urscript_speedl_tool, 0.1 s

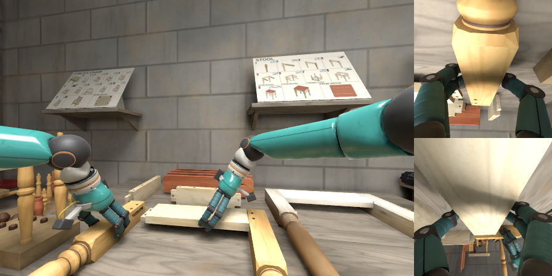R 4 230 450, -53 84 8, -14 0 -99, 75, tips 0 -46 145, 12 45 147, -12 45 146. L -262 244 404, 7 91 42, -99 1 16, 45, tips 0 31 145, 12 -31 146, -12 -31 146. Base. Head 12 0. Camera 957, 0 1 100, 100 0 0

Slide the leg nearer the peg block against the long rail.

speedl(in_tool([-0.002, -0.002, -0.009, 0.00, 0.00, 0.00]), a=5) # right
rq_move(135) # right
set_thumb([0.000, 0.000, 0.000]) # right
set_index([0.000, 0.000, 0.000]) # right
set_middle([0.000, 0.000, 0.000]) # right
speedl(in_tool([0.013, -0.056, -0.006, -0.03, 0.00, -0.06]), a=5) # left
rq_move(192) # left
set_thumb([0.000, 0.000, 0.000]) # left
set_index([0.000, 0.000, 0.000]) # left
set_middle([0.000, 0.000, 0.000]) # left
set_base([0.000, 0.000, 0.00])
set_head([0.00, 0.00])
